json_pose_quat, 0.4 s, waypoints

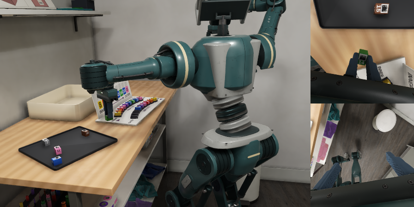R 416 -296 1136, 0 0 -100, 0 -100 0, 110. L 289 417 899, -1 0 -100, 98 18 0, 19. Base. Camera -886 775 1314, 85 -43 -29, -46 -89 -4
{"right": {"position": [0.416, -0.296, 1.136], "rotation": [0.000, 1.000, 0.000, 0.000], "gripper": 0.110}, "left": {"position": [0.289, 0.417, 0.899], "rotation": [0.003, -0.640, -0.768, 0.001], "gripper": 0.019}, "base": [0.000, 0.000, 0.000]}

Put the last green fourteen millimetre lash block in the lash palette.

{"left": {"position": [0.361, 0.313, 0.898], "rotation": [0.003, -0.853, -0.523, 0.002], "gripper": 0.016}}
